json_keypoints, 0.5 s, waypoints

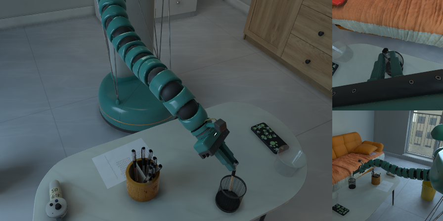R 963 -130 189, 71 37 -59, 46 -89 0, 13. Camera 1279 -555 837, -63 37 -68, 47 88 5
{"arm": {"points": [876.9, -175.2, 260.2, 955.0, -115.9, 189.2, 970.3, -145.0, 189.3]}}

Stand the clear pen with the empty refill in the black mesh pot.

{"arm": {"points": [877.1, -175.7, 220.9, 957.4, -120.6, 149.8, 968.2, -141.2, 149.9]}}
